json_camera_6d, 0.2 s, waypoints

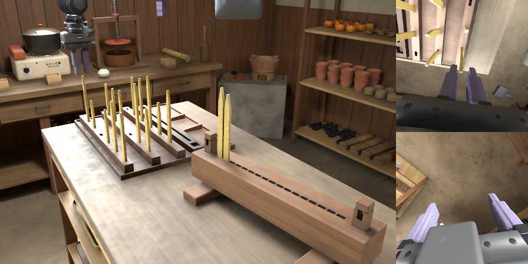R -193 -631 1975, 1 92 39, 9 -39 92, 94. L -379 -202 1216, 1 92 39, -86 21 -47, 20. Base. Camera 1376, -1 -92 -39
{"right": {"position": [-0.193, -0.631, 1.975], "rotation": [-0.996, -0.027, 0.085, 0.089, -0.387, 0.918], "gripper": 0.094}, "left": {"position": [-0.379, -0.202, 1.216], "rotation": [0.517, 0.331, -0.789, -0.856, 0.207, -0.474], "gripper": 0.020}, "base": [0.000, 0.000, 0.000]}

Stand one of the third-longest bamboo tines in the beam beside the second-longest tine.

{"right": {"position": [-0.192, -0.631, 1.976], "rotation": [-0.996, -0.026, 0.086, 0.089, -0.387, 0.918], "gripper": 0.094}, "left": {"position": [-0.377, -0.174, 1.229], "rotation": [0.517, 0.325, -0.792, -0.856, 0.205, -0.475], "gripper": 0.013}, "base": [0.000, 0.000, 0.000]}
